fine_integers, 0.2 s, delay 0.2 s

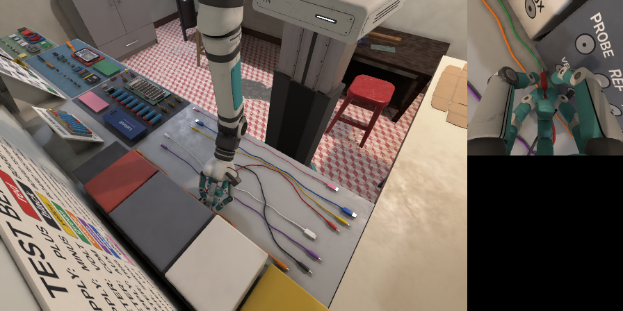R 579 122 34, 64 24 -73, 30 -95 -5, 22, tips 0 -28 147, 28 -9 147, 5 7 147, 12 -17 93, -9 -3 147. Base. Camera 717 393 669, -40 -44 -80, -72 70 -3
57937,12230,3448,-27550,-3862,-10722,2248,0,-2806,14677,2775,-891,14704,543,662,14696,1229,-1714,9322,-884,-309,14707,0,0,0

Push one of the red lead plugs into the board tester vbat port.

57757,12432,3669,-27387,-1424,-10731,2114,0,-2885,14698,2814,-896,14743,380,588,14572,1233,-1726,9321,-641,-228,14578,4,3,0
